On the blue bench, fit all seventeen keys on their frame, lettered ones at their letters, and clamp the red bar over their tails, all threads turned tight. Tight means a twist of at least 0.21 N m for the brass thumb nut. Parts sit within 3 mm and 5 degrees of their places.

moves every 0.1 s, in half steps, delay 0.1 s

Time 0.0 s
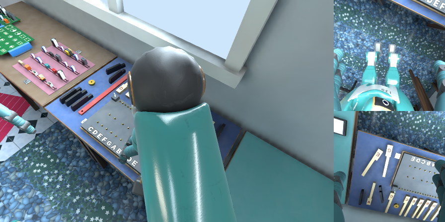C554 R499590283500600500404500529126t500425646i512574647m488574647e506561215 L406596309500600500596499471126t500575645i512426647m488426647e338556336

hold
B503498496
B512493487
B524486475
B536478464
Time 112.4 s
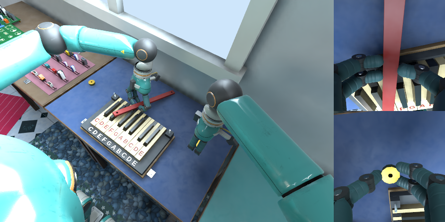C554 R532629315500600500438500421018t500482645i512517646m488516646e551564243 L478643358486597481562493422016t500519630i512485631m488485632e412589381

Lt500487492i500511494m500511494
Lt500486493i500512495m500512494
Lt500487494
hold
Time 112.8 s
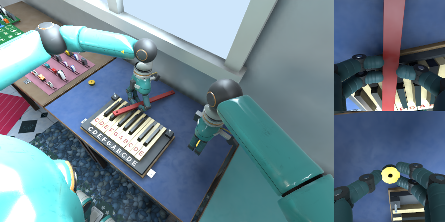C554 R533629315500600500438500421018t500482645i512517646m488516646e551564243 L478643358486597481562493422014t500517628i512486630m488486630e412589381

Lt500487493i500512494
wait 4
R502500499
hold
hold
L500498500
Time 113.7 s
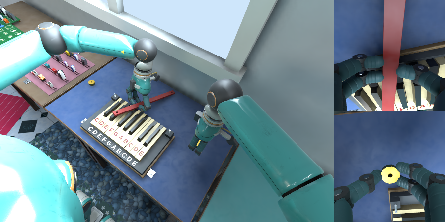C554 R533629315500600500438500421018t500482645i512517646m488516646e551564243 L478643358486597481562493422014t500517629i512486630m488486630e412589381

L500494500
L500486500
L499476498502506499500
L499468498503514498500
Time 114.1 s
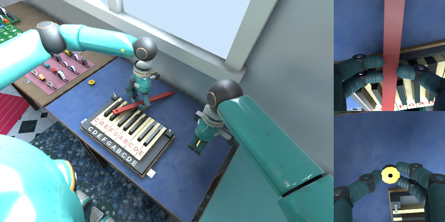C554 R533629315500600500438500421018t500482645i512517646m488516646e551564243 L478641358486597481561493421014t500517629i512486630m488486630e412588381

L498466497504526495500
L495470496506542494500
L494478494508556490500
L491486494508566487500
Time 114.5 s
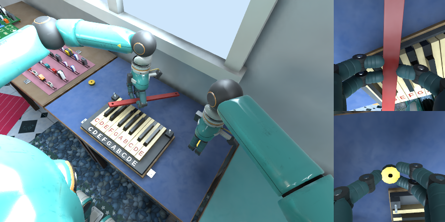C554 R533629315500600500438500421018t500482645i512517646m488516646e551564243 L478635357486598488539494408014t500517629i512486631m488486630e412584381

L489492495509572484500
L491496494505574482500
L491500494502574482500
L489502495500570483500
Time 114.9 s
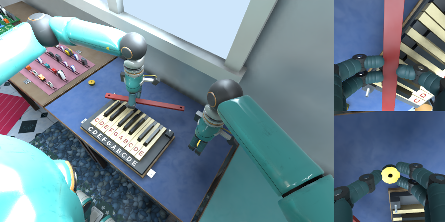C554 R533629315500600500438500421018t500482645i512517646m488516646e551564243 L476633356496600499485498401014t500517629i512486631m488486630e409583383

L491504497498560487500
L493502497498548489500i500512492
L496502498497534492500
L496500498498520497500e486496504
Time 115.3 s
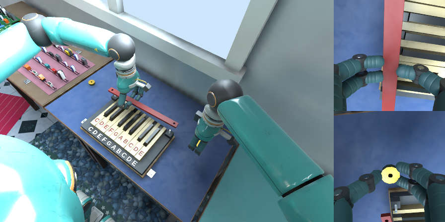C554 R533629315500600500438500421018t500482645i512517646m488516646e551564243 L474634355505600498446501416014t500517629i512486630m488486630e403585385

L499498498499508498500
hold
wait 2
L500502500
L498506501
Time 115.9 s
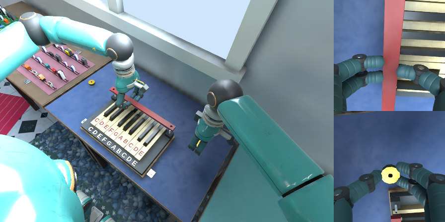C554 R533629315500600500438500421018t500482645i512517646m488516646e551564243 L474634355506600497441502419014t500517629i512486630m488486630e401584385

L498512501
L500514500
L501512497
L499510498
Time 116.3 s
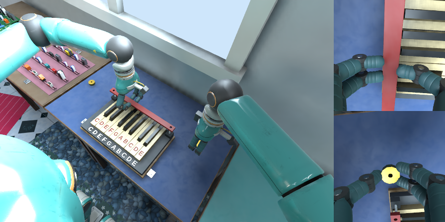C554 R533629315500600500438500421018t500482645i512517646m488516646e551564243 L474636355506600498441502419014t500517629i512486630m488486630e401586385

L500512500
L500514500
L500514500
L500514500t500487494
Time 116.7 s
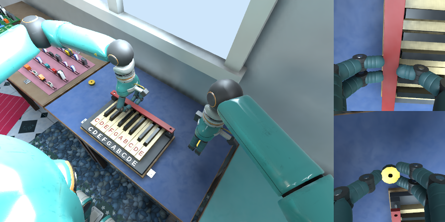C554 R533629315500600500438500421018t500482645i512517646m488516646e551564243 L474639355506600497441502419014t500517629i512486630m488486630e401587385

L500514500
Ri500487495m500493498 L500514500
L500510500
hold
